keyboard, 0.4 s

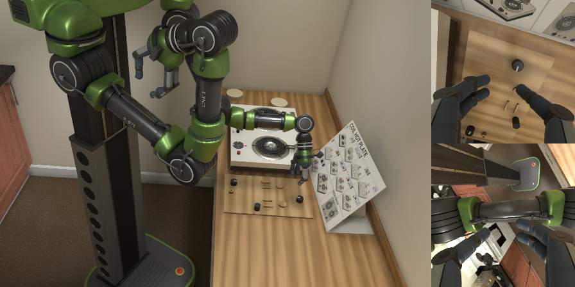R -128 452 796, -40 88 24, 75 47 -47, 40, tips 0 -29 145, 12 28 146, -12 28 146. L 413 1073 1167, -1 100 2, 18 2 -98, 40, tips 0 29 145, 12 -28 147, -12 -28 146. Base. Camera 2049, 4 62 79, 100 -6 0

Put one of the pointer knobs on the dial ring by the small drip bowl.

L> d10 f37 s15 e1 x4 thumb 0 -1 0 index 0 2 -1 middle 0 2 0
